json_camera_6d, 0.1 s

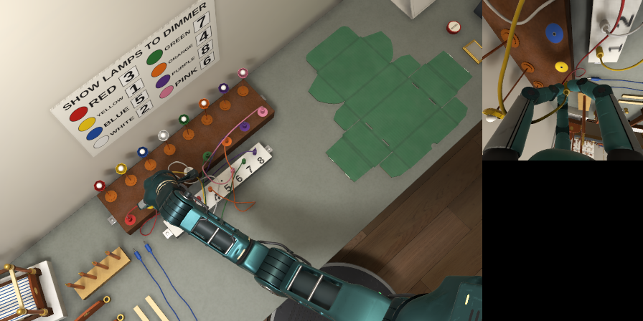R -239 110 1341, -41 31 86, 7 95 -30, 3, tips 0 -5 151, 15 9 151, -6 3 151. Base. Camera 2211, 0 -30 -96
{"arm": {"position": [-0.239, 0.110, 1.341], "rotation": [0.911, 0.062, 0.409, 0.071, 0.950, -0.304], "gripper": 0.003, "thumb": [0.000, -0.005, 0.151], "index": [0.015, 0.009, 0.151], "middle": [-0.006, 0.003, 0.151]}, "base": [0.000, 0.000, 0.000]}

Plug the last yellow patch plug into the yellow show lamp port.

{"arm": {"position": [-0.249, 0.106, 1.352], "rotation": [0.938, -0.146, 0.314, 0.215, 0.956, -0.197], "gripper": 0.037, "thumb": [0.000, 0.023, 0.130], "index": [-0.021, -0.012, 0.121], "middle": [0.029, -0.017, 0.117]}, "base": [0.000, 0.000, 0.000]}
